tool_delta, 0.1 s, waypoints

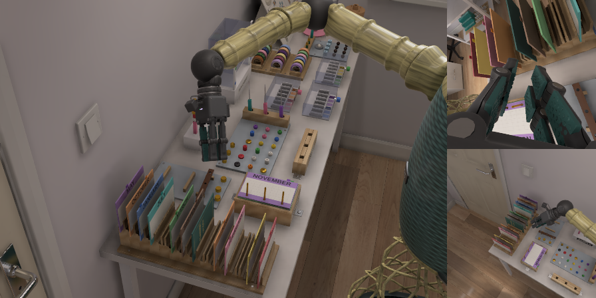R -13 886 1055, 9 75 -66, -51 60 62, 22. Base. Camera 1091, 1 64 77, 100 -1 0

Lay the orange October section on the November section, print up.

R533503496489491488500 B501500500
